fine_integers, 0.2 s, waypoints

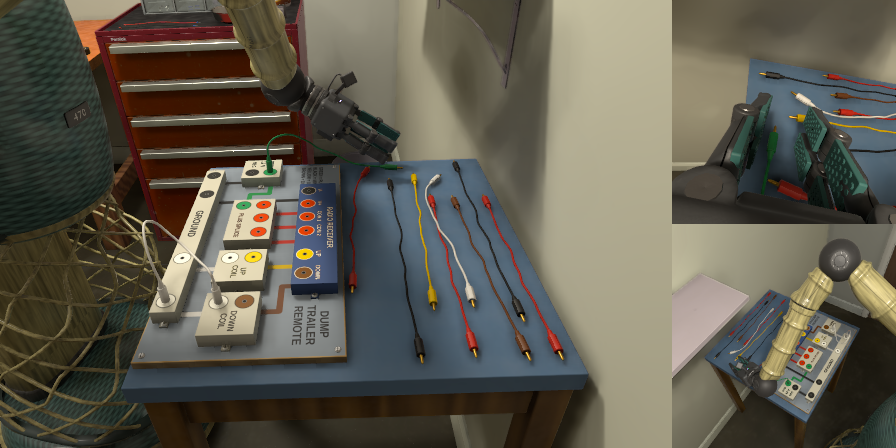R 722 189 58, 87 0 -49, 1 -100 0, 36. Camera 850 -690 493, -21 79 -58, 97 23 -3
72249,18886,5828,27142,127,15809,3607

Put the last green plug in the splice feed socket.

72388,19291,4706,26910,447,16526,3606
